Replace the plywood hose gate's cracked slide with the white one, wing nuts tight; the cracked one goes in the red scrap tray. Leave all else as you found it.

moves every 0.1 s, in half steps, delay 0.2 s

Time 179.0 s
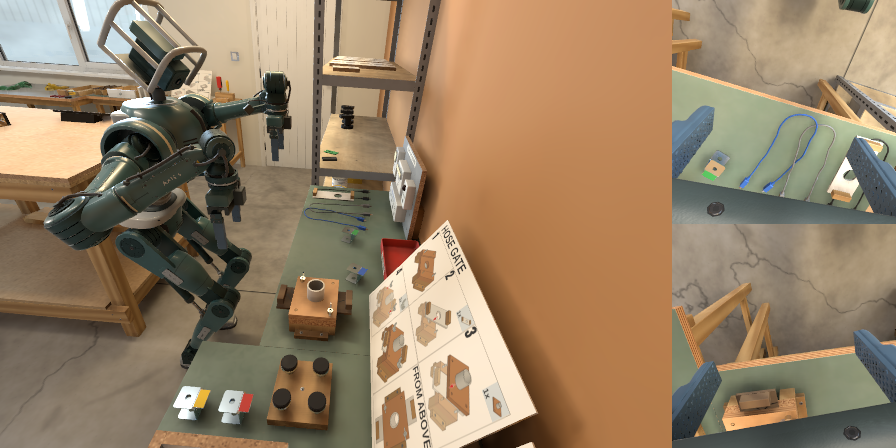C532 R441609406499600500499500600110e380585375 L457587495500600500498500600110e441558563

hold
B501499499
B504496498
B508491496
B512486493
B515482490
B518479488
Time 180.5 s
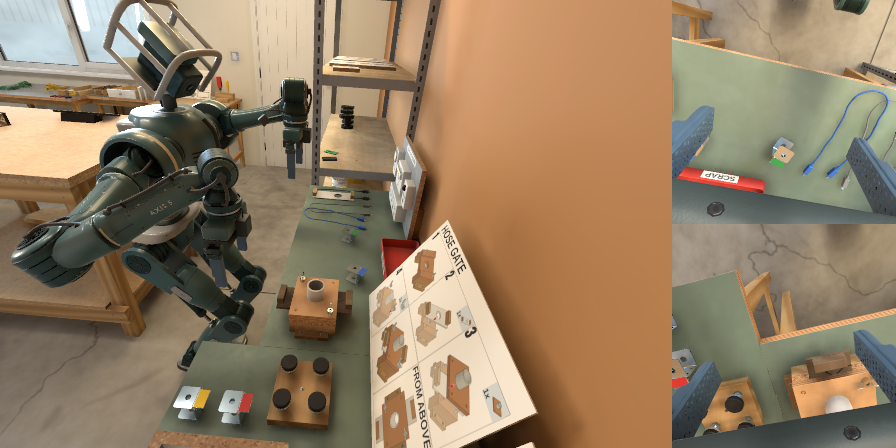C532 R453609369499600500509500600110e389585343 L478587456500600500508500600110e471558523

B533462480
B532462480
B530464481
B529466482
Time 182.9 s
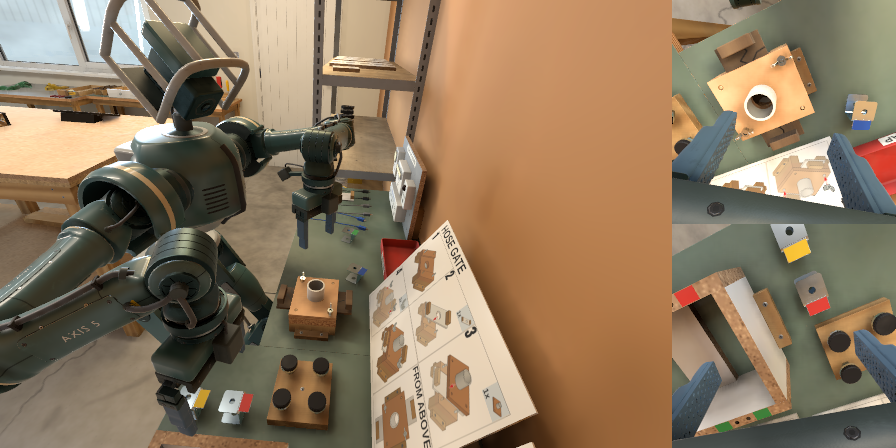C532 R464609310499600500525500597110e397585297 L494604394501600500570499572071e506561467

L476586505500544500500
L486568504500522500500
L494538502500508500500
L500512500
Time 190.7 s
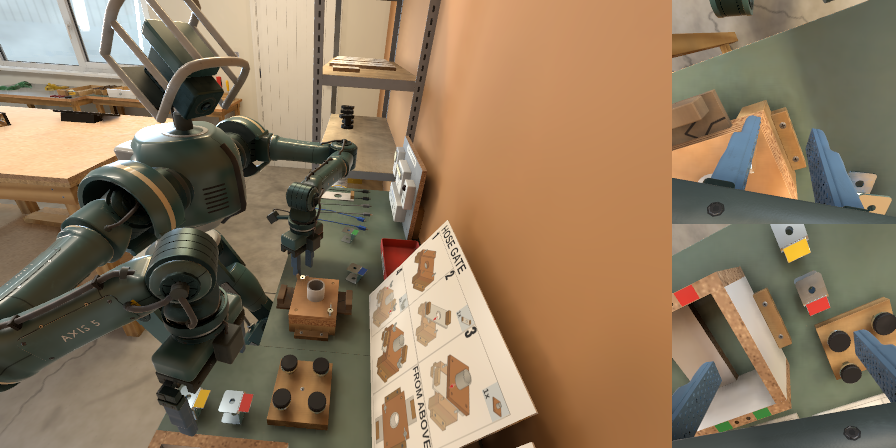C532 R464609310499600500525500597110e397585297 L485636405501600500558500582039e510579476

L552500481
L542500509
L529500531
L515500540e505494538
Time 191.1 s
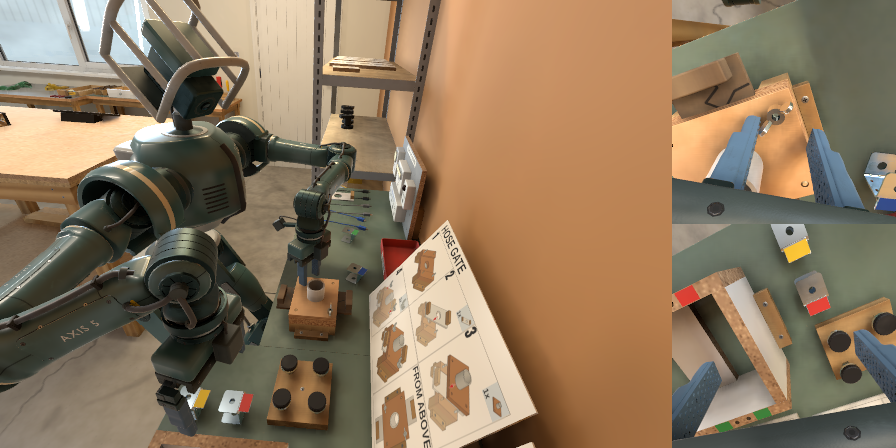C532 R464609310499600500525500597110e397585297 L492636398500600500558500581040e509579471

L483502546e505490540
L455500541e501496526
L448500519
L458500491
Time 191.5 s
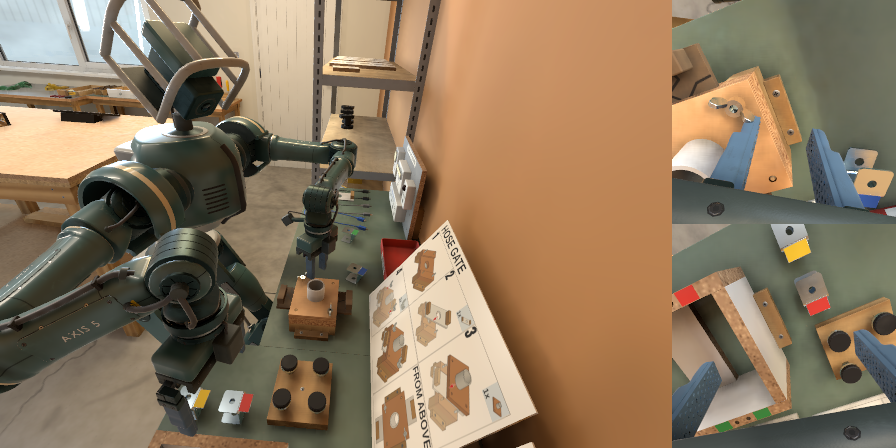C532 R464609310499600500525500597110e397585297 L494636405500600499558500582040e510578478

L473500471
L487500464
L493500466
L497500472
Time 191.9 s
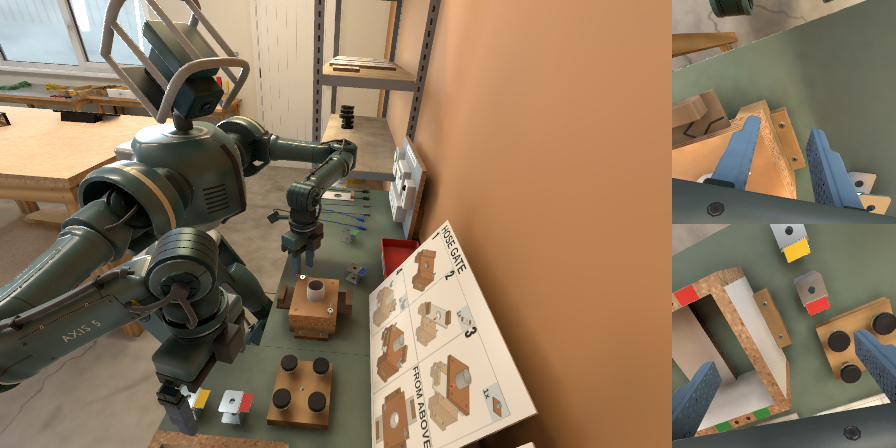C532 R464609310499600500525500597110e397585297 L486636405501600500558500582039e510579476

L504500478
L512498482
L512498490
L506500496
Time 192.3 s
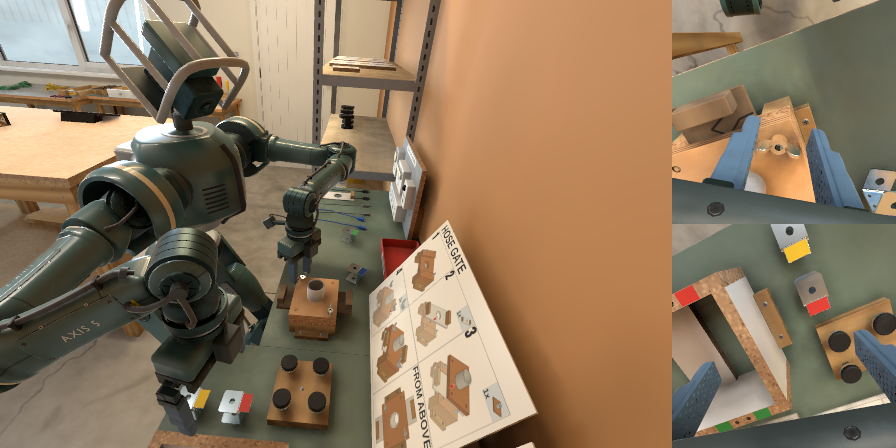C532 R464609310499600500525500597110e397585297 L485636398500600500558500582040e509579469

hold
L500500500500500500460
hold
hold
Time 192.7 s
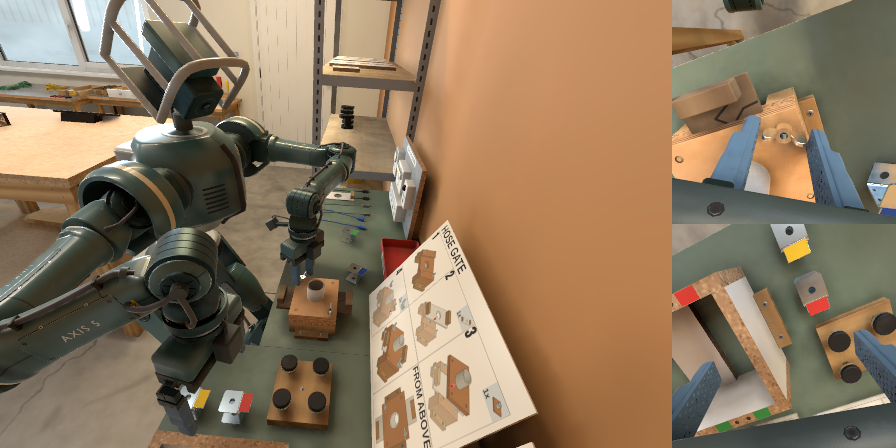C532 R464609310499600500525500597110e397585297 L487636398500600500558500582040e509579469

hold
L500500500500494500500
L500500500500464500500
L500498500500432500500
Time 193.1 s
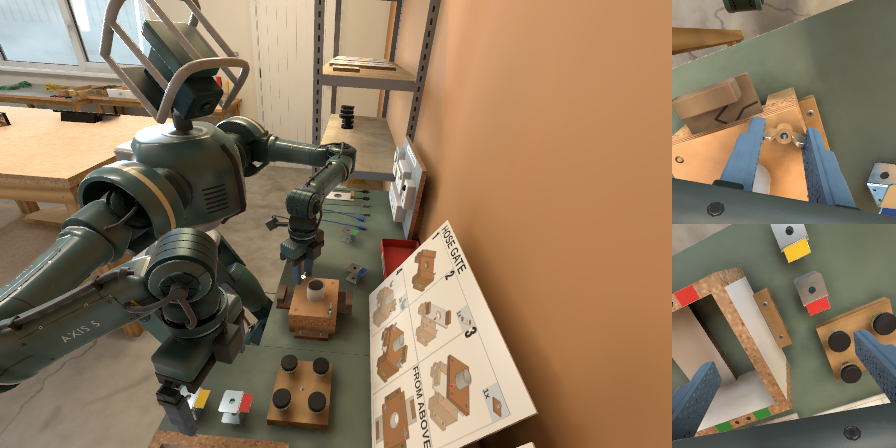C532 R464609310499600500525500597110e397585297 L487636397500600500558500582032e509579469

L500498500500416500500e500498500
L500496500500414500500
L500496500500414502500
L500496500500420502500e500494498
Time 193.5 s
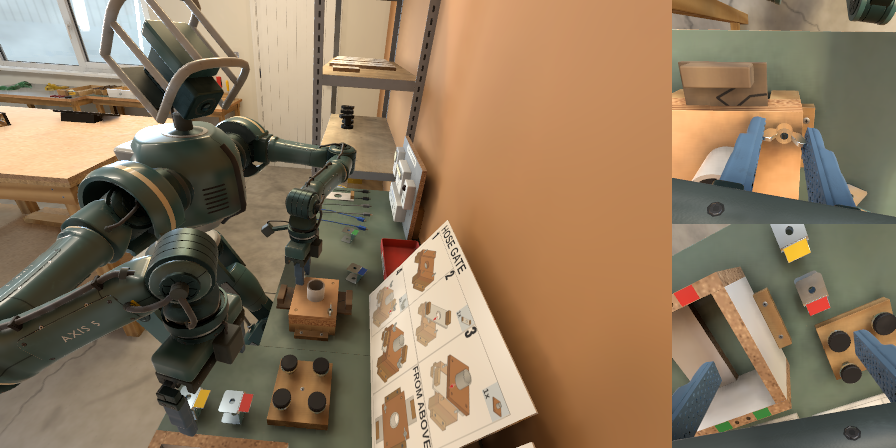C532 R464609310499600500525500597110e397585297 L487636398500600500511500599032e509579469

L500498500500450500500
L500500500500482500500
hold
L500500500
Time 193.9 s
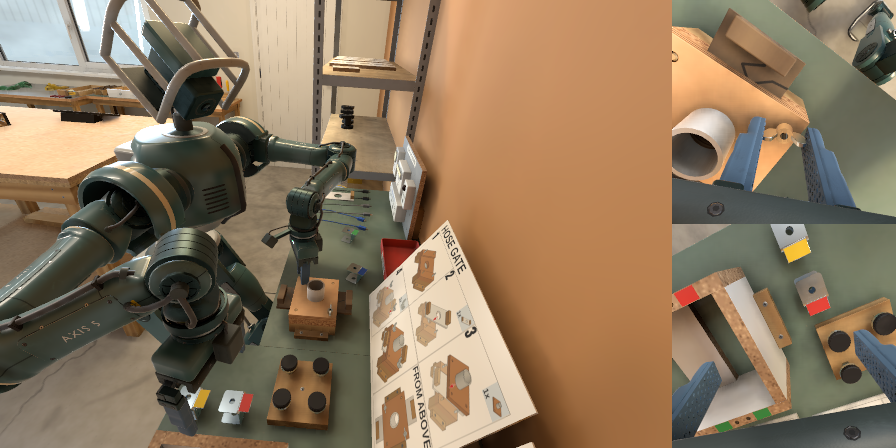C532 R464609310499600500525500597110e397585297 L486635398500600500465500594032e509578469

L500498502
L500488512
R502500504500502500493 L503478528
R514504522500510500500e516502498 L505482558
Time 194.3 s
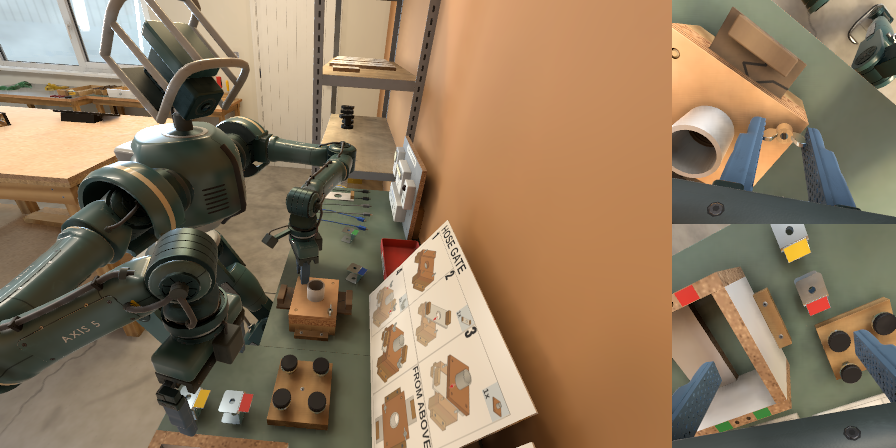C532 R464609310499600500525500597110e397585297 L486634399500600500465500594032e509578470

R529508545500520500482e540504499 L506490586
R545510563500530500500e560510499 L508498600
R552514575500538500486e578512504 L508506604502500500500
R554516581500540500500e582514508 L506526598
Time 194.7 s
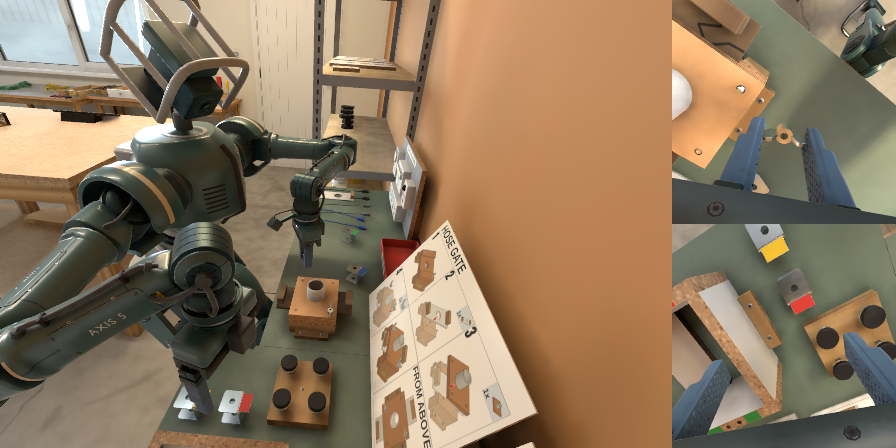C532 R468610317499600500535500594091e401586297 L488631412500600499465501594032e510577481

R556514583502540500487e582508512 L506546584
R556514583502540498500e580498516 L505570556
R556514581500540498487e580484520 L501582528
R556516581500540500500e579474524 L500570510
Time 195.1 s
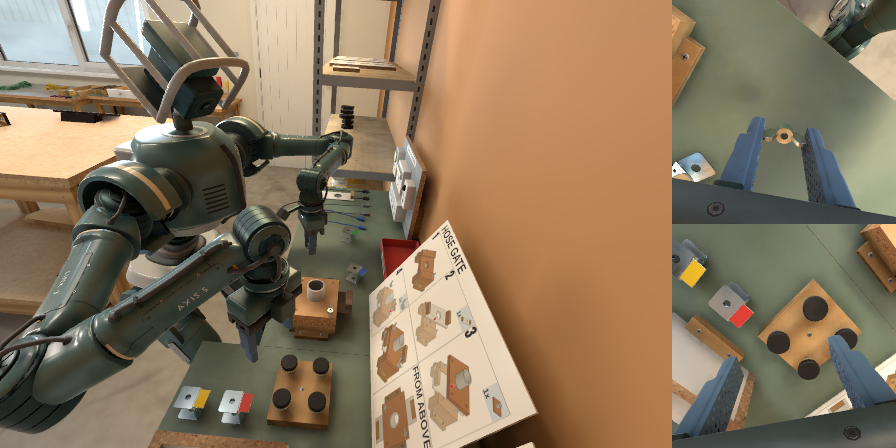C532 R480613335499600500561500579069e419589298 L489638432500600500465500594032e508579503

R556514583502540500486e577470528 L502548502
R556516583502540500500e573470532 L500524500
R556520581502540498487e573482540 L500510500500500500514
R554530579502538498500e571502546 L500504498500500500512
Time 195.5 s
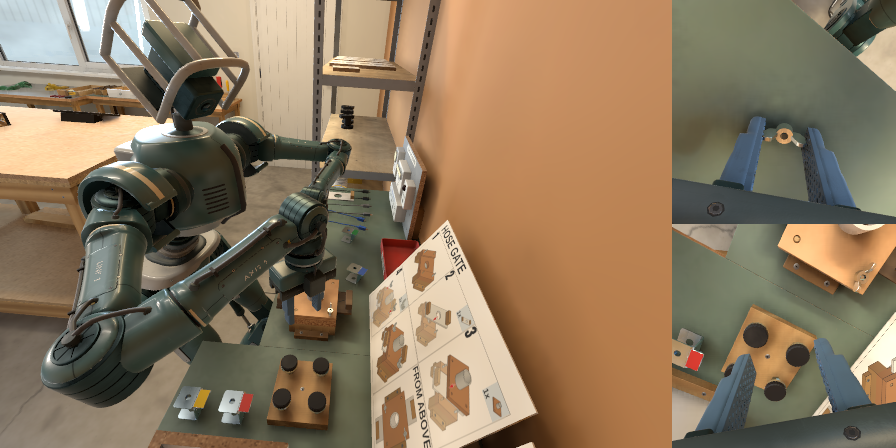C532 R494617355499600500584501555047e441582306 L489652434500600500465500594032e507587506

R550542571500534500496e565518547
R535550551500524500500e541520533
R519550526502514498500e516524516
R506532508e502518504 L500498500
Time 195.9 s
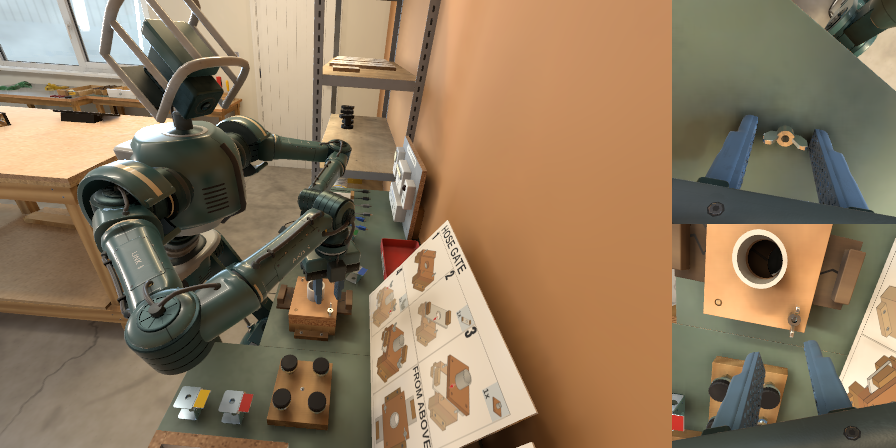C532 R503624369499600499594501535034e453583313 L489652434500600500465500594044e507587506

R502512502 L500496500
L500472502
R500498500 L500442502
L500420506
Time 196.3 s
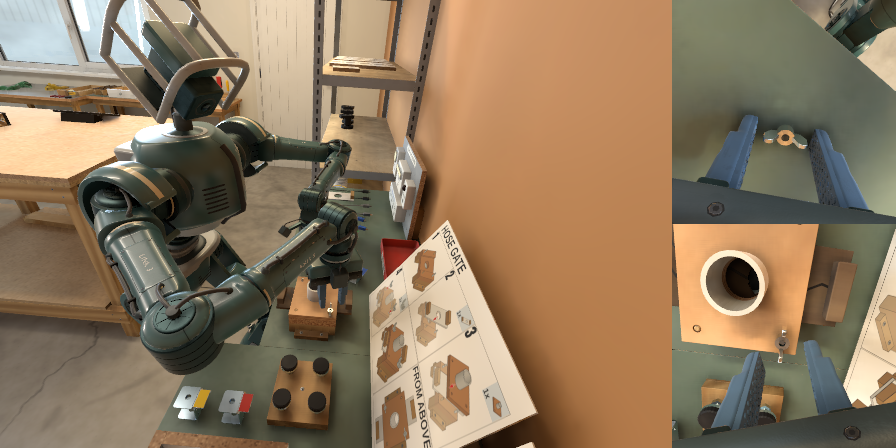C532 R505629371500600500595500531034e455586315 L489650434500600500465500594044e507586506

L500410514
L501428532
L501456544
L501482532
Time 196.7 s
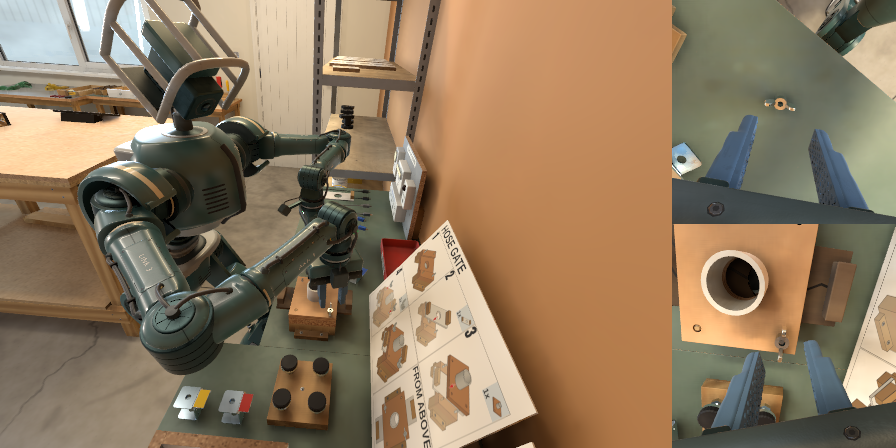C532 R505629371500600500595500531034e455586315 L489634436500600500465500594044e507580508

hold
hold
hold
R498518502
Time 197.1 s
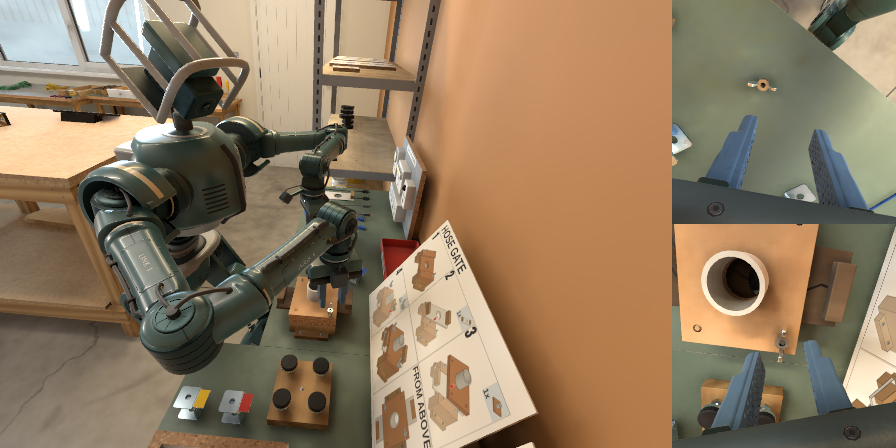C532 R505629371500600500595500531034e455586315 L489630442500600500465500594044e504577515

R498536502498500500500 L500500500
R498538500
R498528500
R498516500
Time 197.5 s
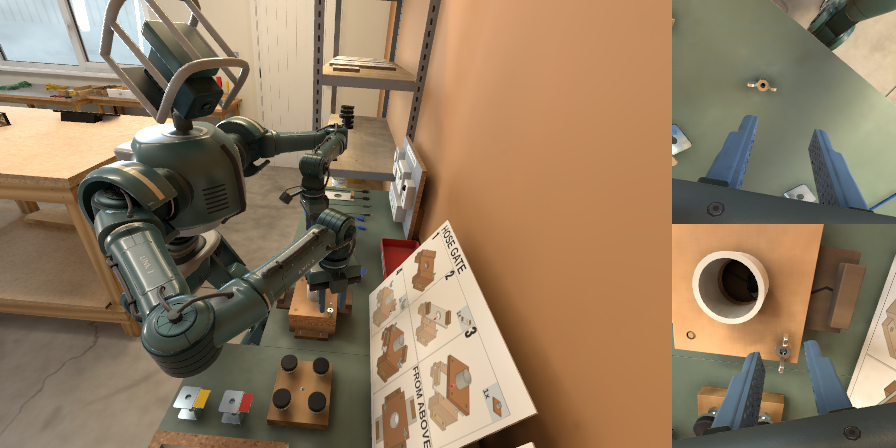C532 R504635371500600499595500531034e454589315 L489630442500600500465500594044e504577515

hold
hold
R500500500500500500466
hold
hold
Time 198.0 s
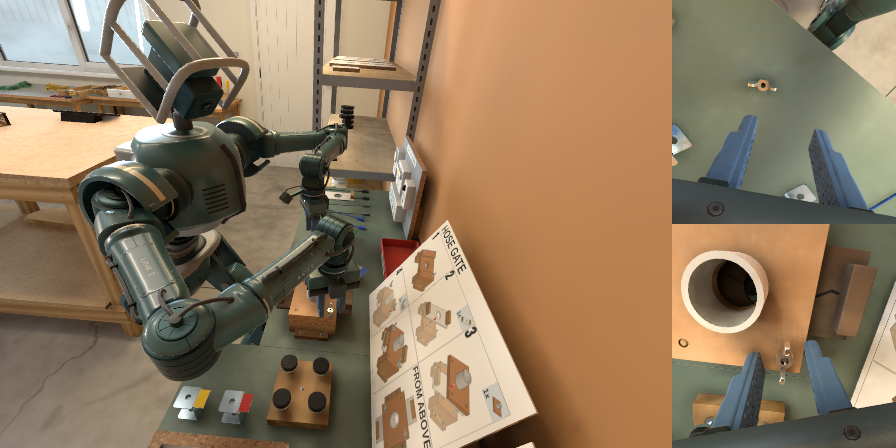C532 R504637371500600500595500531034e454590315 L489630442500600500465500594044e504577515

hold
hold
hold
R500500500500494500500
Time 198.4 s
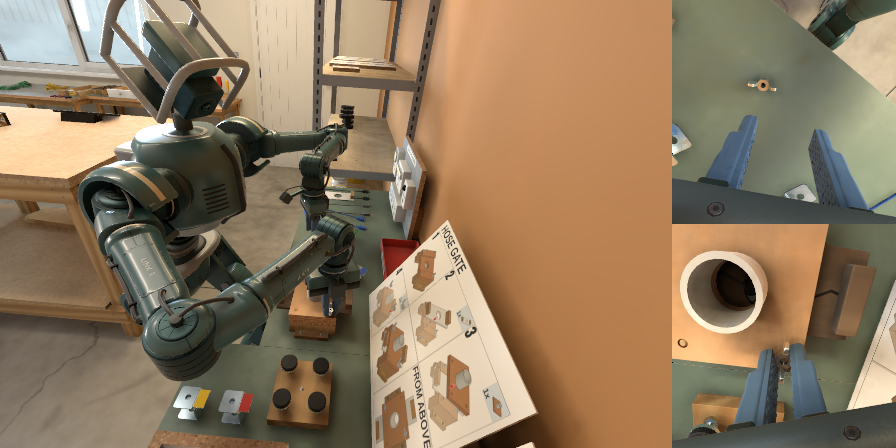C532 R504637372500600500595500531012e454590315 L489630442500600500465500594044e504577515

R500500500500466500500
R500500500500436500500
R500500500500420500500
R500500500500422500500e500490498
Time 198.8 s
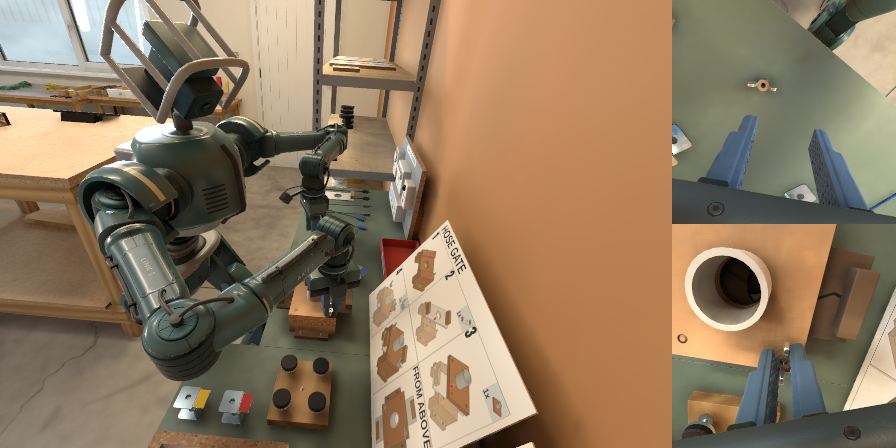C532 R504637372500600500591500541012e454590315 L489630442500600500465500594044e504577515

R500500500500452500500
hold
hold
hold
